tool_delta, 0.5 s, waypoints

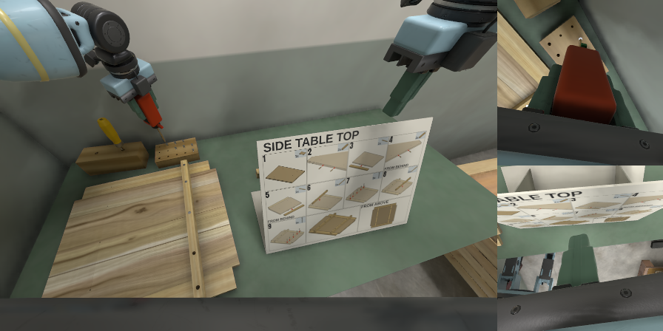R 246 172 272, 0 100 1, 94 -1 35, 0. L -297 305 469, -5 98 18, 50 -13 86, 42. Base. Head 0 50. Camera 516, 0 77 64, 100 0 0

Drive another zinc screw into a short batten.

R500500500500500500501 L498499514500500500490 E501500
